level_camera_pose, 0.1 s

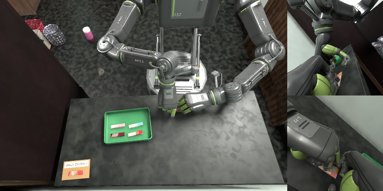R 59 723 307, 1 99 13, 0 13 -99, 28, tips 16 16 107, 16 75 107, 6 43 74, -10 40 66, -22 39 60. L 93 722 300, -60 80 -8, 79 61 11, 0, tips 21 -44 80, 17 -48 125, 6 -43 74, -10 -40 67, -22 -39 60. Base. Camera 1512, -8 89 45, 100 9 0
R515681327501599513500513401028t500500500i500500500m500500500r500500500l500500500 L523681325440580492579561511000t500500500i500500500m500500500r500500500l500500500 B500500500

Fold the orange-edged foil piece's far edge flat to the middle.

R514681327501599513500513401028i499500500r500500499 L523682325441580492579560511000t500499500i501505498
